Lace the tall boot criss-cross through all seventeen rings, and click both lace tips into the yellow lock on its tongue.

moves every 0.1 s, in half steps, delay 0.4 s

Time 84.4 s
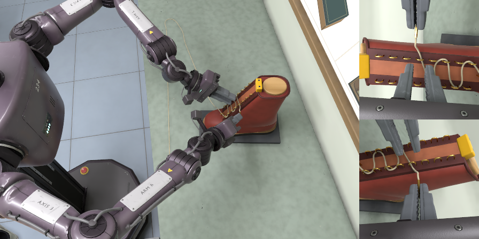C559 R534724389559540570560421494002e446669287 L531724405585548477451587503016e431669484

R495490493498514526500 L503490463498504499500
R492492494499512524500 L502496470
R494494495500508518500 L500498478
hold
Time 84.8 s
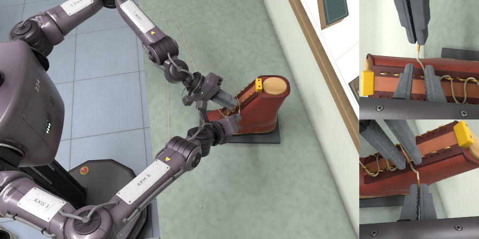C559 R533722387557553563575435487002e446664287 L532722397583547469451587503016e432669482

R498496499499500502500
hold
hold
hold
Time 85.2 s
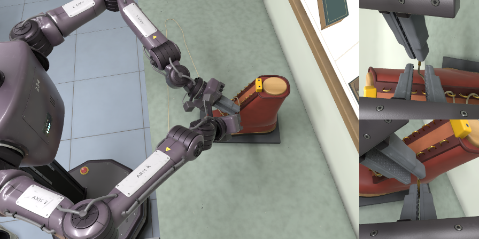C559 R532721386552562558583448481002e446660290 L533721391582547468452587503016e436669478

L504500493500500500496
L510502489
L509504491
L505504494
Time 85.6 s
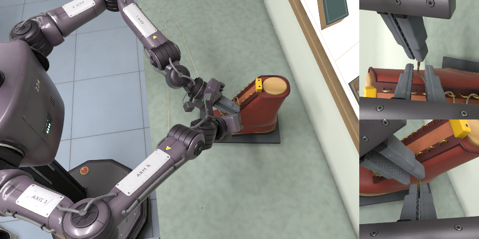C559 R532721386552563558583448481002e446660290 L532721392582547468452587503016e436669478

hold
hold
L497498501500500500488
hold
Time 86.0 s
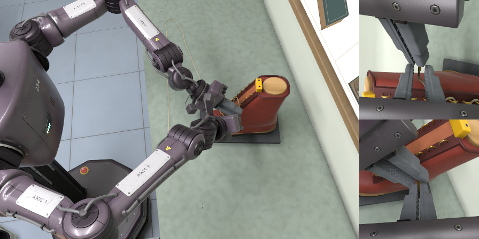C559 R532721386552563558583448481002e446660290 L535722390582547468452587503012e437669476

hold
hold
R496500498500500500510
hold
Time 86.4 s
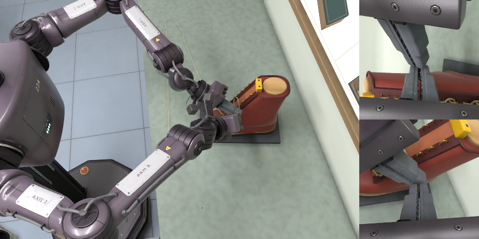C559 R532721386552563558583448481002e446660290 L535723390582547468451587503003e437670476

hold
R498498499
hold
hold
R492496485
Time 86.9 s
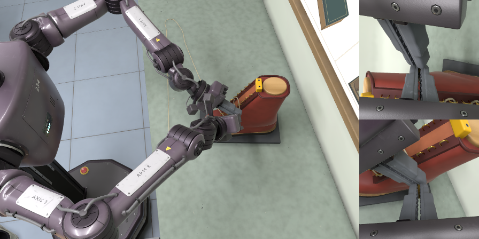C559 R532721386552563558583448481003e446660290 L535723390582547468451587503003e437670476

R485492459
R480506447501498494500 L496490491496498500500
R481538457500494487500 L495480475486494502500
R487548473501490480500 L496474469481492502500
R493526487502488479500e491520482 L501468471479492501500
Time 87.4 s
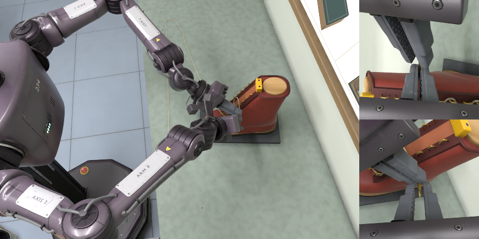C559 R532721386552563558583448482012e446660289 L535723390582547468451587503003e437670476

R496510496501488476500 L502462474479492501500
R494502499502488474500 L502454479479492501500
R493504496502488474500 L504452484479490501500e506496487
R496504496502488474500 L506448487479490501500e508490488
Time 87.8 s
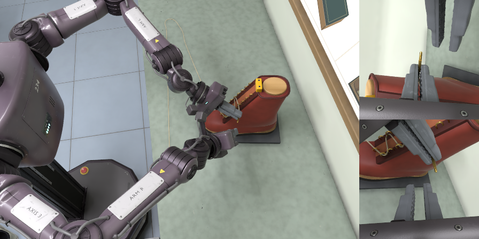C559 R529726376554559560580442484012e441664280 L534720387583545467451587495003e438671475

R496506496502486474500 L509446491480492499500
R495506497502486474500 L510444498479492501500
R495504497501490476500 L513442506479490501500
R495502497500492482500 L513440513479490501500
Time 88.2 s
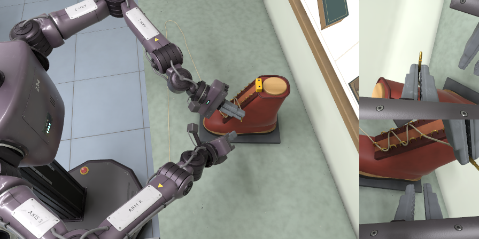C559 R528729375559546567568427491012e439667276 L536710381585540466451584476003e440670473

R496500498501494489500 L512440521480490499500
L512440529480490499500
R497498501501500498500 L503452535487496500500e489490517
L489474544498502499500e476492530
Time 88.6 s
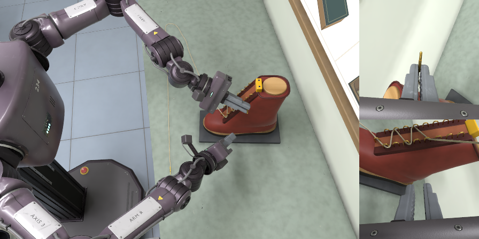C559 R527731374560534573553415497012e438672274 L539698381587535466453578459003e440669472

R496498503 L476490557508508497500e467492544
L469498571515510496500
L467502584521510497500
L470512590525508499500
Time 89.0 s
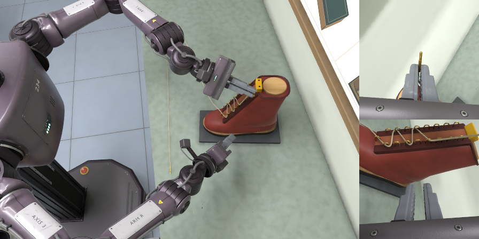C559 R527731374559531574548413497012e438673274 L541686386589531467455572447003e438668475

R498496504 L480524589530504502500
R500494509 L491532580534500504500
R501490516 L499544573534496504500e483490512
R501486521 L504558572532494503500e492498507
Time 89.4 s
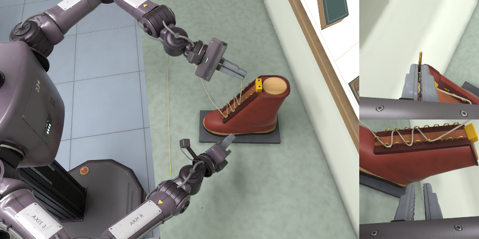C559 R527731374560531574548413497012e438674274 L535685402588533465454578458003e427666487

R500484527 L506568568532496503500e496508504
R499480533 L509578563530496502500
R501476538 L513584549525494499500
R503476544e521488533 L517588538521494499500
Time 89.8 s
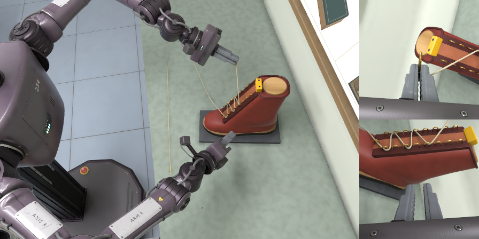C559 R528730376559531574548413497012e439673275 L533693420587542473452585478003e420665494

R504476549 L528584521516496499500
R506476555 L548574506510498498500
R508484555 L544548484504498500500
R512490551 L514512462
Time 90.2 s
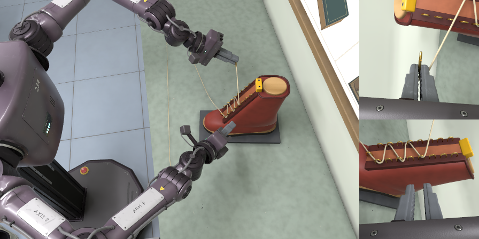C559 R528726384560531574548412497012e442672279 L536710434587548487451587496003e418669495

R512494544 L487484451e521494481
R508496538 L466474447e513488488
R506496532 L463472453e509490491
R507498526 L469480464
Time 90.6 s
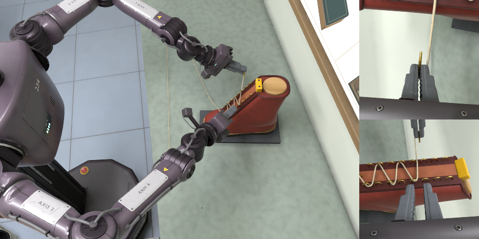C559 R530722396560531574548413497012e446671287 L545727436587549493451587502003e426674489

R505500516 L482490478
L494494490
R498498499
hold
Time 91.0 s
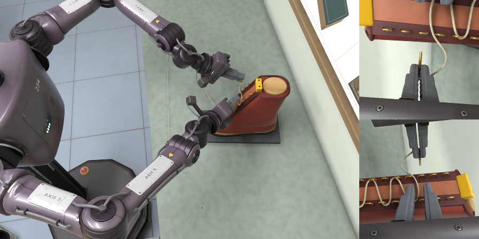C559 R533721405559531574548412497012e450672295 L540723425587549493451587502003e428672487

L496498498
hold
hold
R498498495
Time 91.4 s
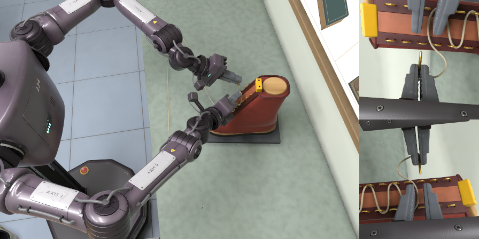C559 R534721407560531574548413497012e450672298 L538721423587549493451587502003e428672487

hold
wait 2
R498498499500500500497 L504502500504494500500
R500498500 L509504500507488499500
R502498501 L510504498505492498500
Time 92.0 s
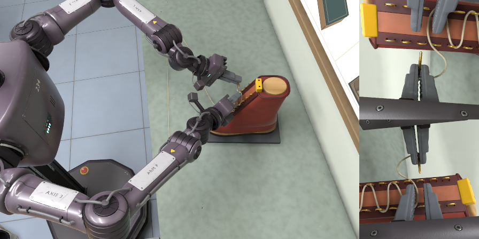C559 R534721407560531574548413497012e450672297 L538722423587549493451587502003e428672487

R502500501 L509504496
R502498505 L502502492
R504498506 L498498490
R505500507e504500518 L497498487
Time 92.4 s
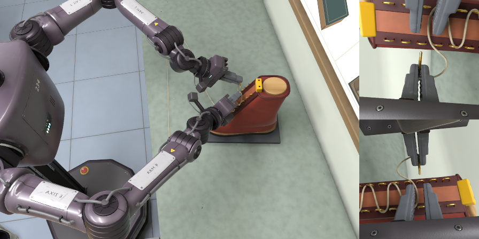C559 R534721407560531574548413497012e450672298 L539722423587549498451587502003e430672485

R505502507 L497498483
R506502505 L496498482
R506502505 L496498482
R504500506 L496498482
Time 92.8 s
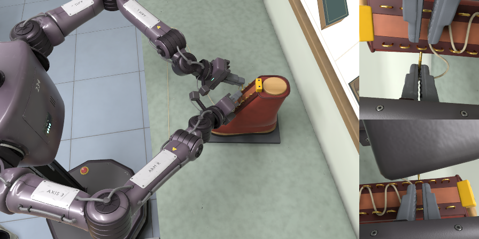C559 R536721408560531574548413497009e451673299 L540723421588548499452587503003e432672483

R503500504 L496498487
R502500501 L497498492
R500500500
hold
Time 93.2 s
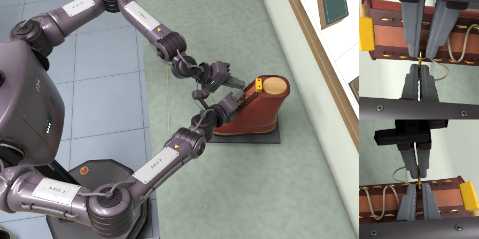C559 R537722410559531574549413497009e452673302 L540723418588548499452587503003e434673481

hold
R498498499500500500491
hold
hold
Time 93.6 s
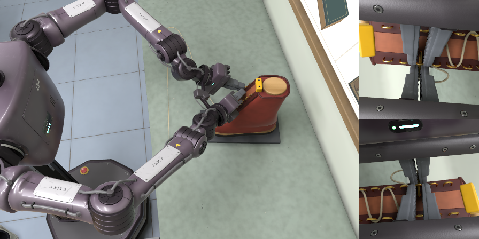C559 R538722411560531574548413497009e452674303 L540723416587548499452587503003e434673480

hold
hold
hold
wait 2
L496498498500500500510
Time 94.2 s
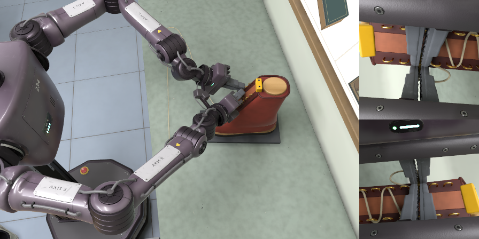C559 R538722411559531574549413497002e452674304 L540723416587548499452587503003e434673480

L496498498500500500506
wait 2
L492494498
L483490498
R498498495 L476486499
R496498489 L471484499
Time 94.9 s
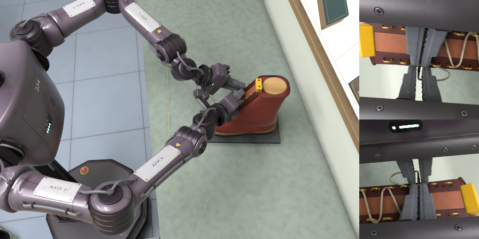C559 R538722411559531574549413497002e452674304 L540723416587549499451587503007e434673480

R495498484497506501500 L478486500500500500509
R494496481490520502500
R493494483484530501500 L496496498
R489494486481532502500 L496498498500502500500
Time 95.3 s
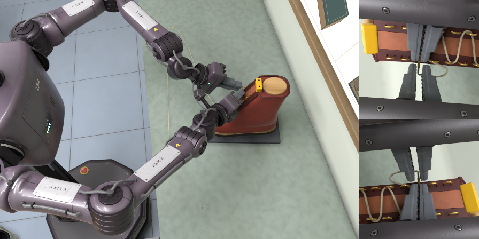C559 R538722411559531574549413497002e452674303 L537721416587548499452587503007e433672482

R488494489484528501500e504476522 L496498498497506501500
R490492488488522501500 L497498501496508500500
R493494487491512500500 L496498500496508500500
R494494486 L495498497496510500500
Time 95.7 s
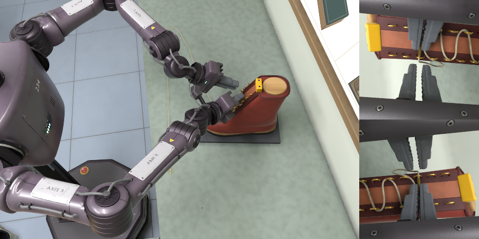C559 R537722407570537561549413497002e452670302 L534720416587549499451587503013e432672483

R493492483500502500500 L497496496493512501500
R492492480 L496496494493514501500
R491492482497498492500 L495494493491514500500
R495492488493496479500 L495494488491516500500
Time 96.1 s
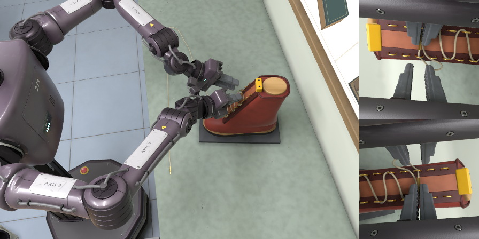C559 R536721405577542548549413498002e452666304 L534720416587549492451587503016e430672485

R494494495488494470500 L499492484491518500500
R496494496488494467500 L501492480491518500500
R496494496488494467500e503494513 L500492478491516500500
R494494495488494467500 L498492477491516500500
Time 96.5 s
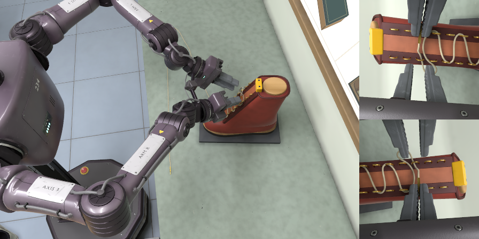C559 R535720401579539547545411500002e451665301 L534719415585548480451587502016e426672488

R494492495488494470500 L497492474493512501500e508500493
R495492493489494472500e503512513 L498494468496508500500e518496487
R494494495493496479500e503518508 L498496472
Re503512504 L498498486498502499500
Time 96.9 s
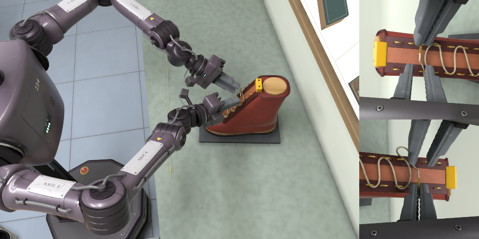C559 R534719401584526548524403509002e451664302 L534718412582547467451587503016e425673490

hold
hold
hold
hold
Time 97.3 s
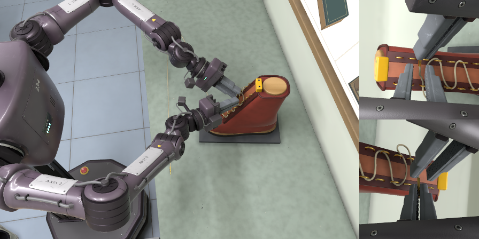C559 R533718400586512550504402518002e452664303 L534717406579546460451587503016e427672488

L500500496502498501496
L501500494501494503500
L504500493
L506504492500496500500
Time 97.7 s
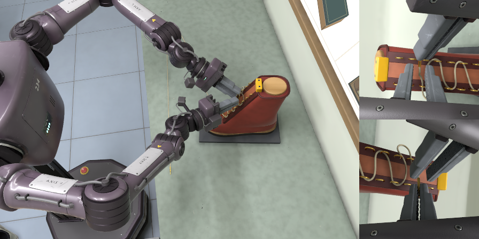C559 R533718400586511550503402518002e452665303 L534717406579545459452587502016e426672488

L505504494500496500500
L504502496
hold
hold
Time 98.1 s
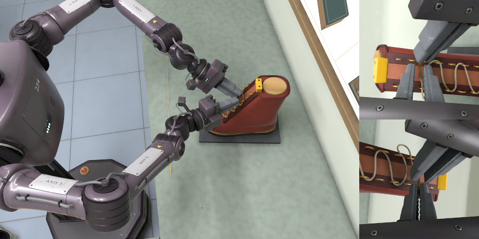C559 R533718400586511550503402518002e452665303 L535718405580546462451587501012e428672487

L496498498500500500488
hold
hold
hold
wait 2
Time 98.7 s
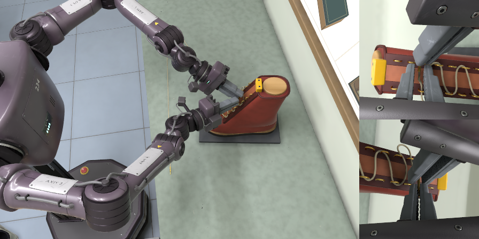C559 R533718400586511550503402518002e452665303 L536719404581546463450587500012e429673486

R499498497
hold
hold
R499498497500500500510
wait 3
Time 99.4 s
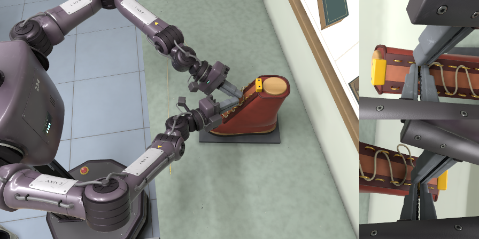C559 R533718400586512550503402518002e452665303 L536719404581546463450587500003e429673486

hold
R496498500
R496498496
R489496477501498503500e494506472 L497496501502492501500
R485492459504496506500e486510448 L496494504504486500500
R489494459509492513500e483508445 L493492505506478501500
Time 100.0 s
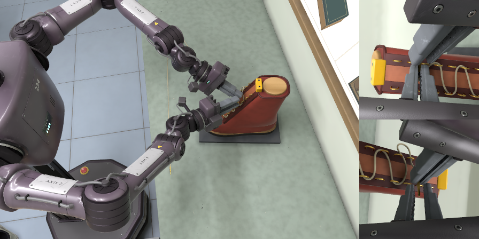C559 R534718400586512550503402518012e452665303 L536719404580546463450587500003e429673486

R496498471513490522500 L493494510507472504500
R503500481514488525500 L495494513509468504500
R505500485514486525500 L495496515509468504500
R507500486514486525500 L497494514508468502500
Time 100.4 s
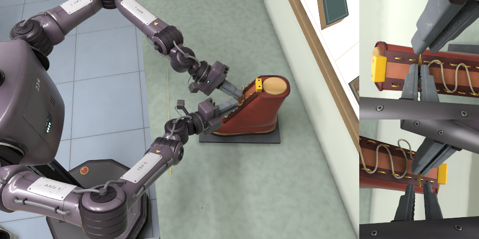C559 R532717397585513551504402517012e450665297 L536718405582547466450587499003e430672485

R505502487514488525500 L499496511508466502500
R504500488514488525500 L502498510508466502500
R506500487512488524500 L502498510507468504500
R507500490512490521500 L501498507507474504500e533506443
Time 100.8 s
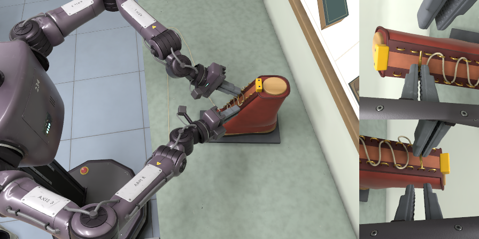C559 R533717390577522560522403507012e446666288 L535717408586551490449585492003e434671480

R504502493510492516500 L499498506505480503500
R500498496506494510500 L498498504504488502500
R499496497504496506500
L496500503
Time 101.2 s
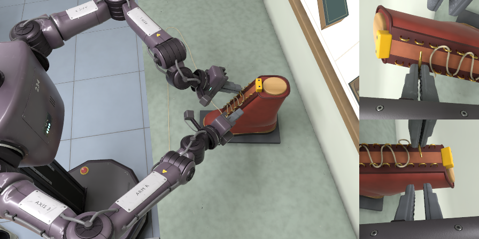C559 R534717388566529570540408500012e445666285 L536717410584552514450585484003e441673470

hold
hold
hold
hold
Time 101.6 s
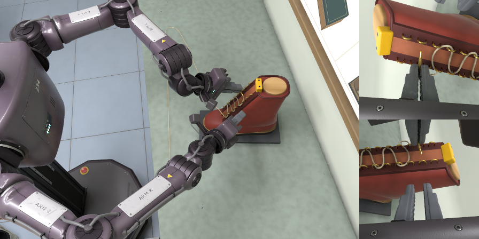C559 R535718386560531574548412497012e444667284 L536717411582553523450585482003e445673463

hold
hold
R496498503
hold
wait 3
